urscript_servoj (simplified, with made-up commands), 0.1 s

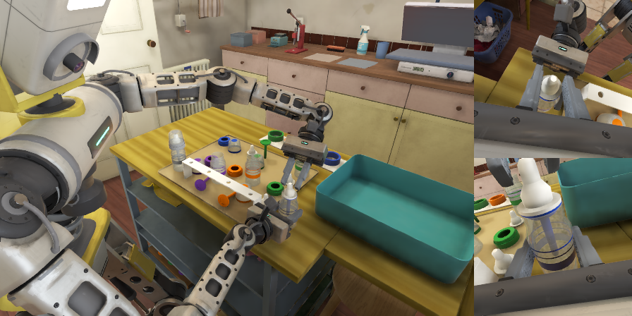R joints 34 16 -68 88 -26 -21 -115, 511 103 53, 71 68 -19, 69 -73 0, 50. L joints 90 19 -116 40 -21 94 -115, 509 103 144, -47 -64 -60, -80 60 0, 28. Torso joints 402. Base. Camera 337 -503 603, 4 85 -53, 100 -6 -2
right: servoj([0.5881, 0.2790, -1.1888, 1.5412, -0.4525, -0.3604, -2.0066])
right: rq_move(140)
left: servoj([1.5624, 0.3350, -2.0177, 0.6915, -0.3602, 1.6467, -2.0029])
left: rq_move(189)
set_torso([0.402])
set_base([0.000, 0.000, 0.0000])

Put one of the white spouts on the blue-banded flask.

right: servoj([0.5912, 0.2791, -1.1926, 1.5397, -0.4484, -0.3634, -2.0081])
right: rq_move(161)
left: servoj([1.5713, 0.3391, -2.0155, 0.6991, -0.3595, 1.6488, -1.9955])
set_base([0.000, 0.000, -0.0003])
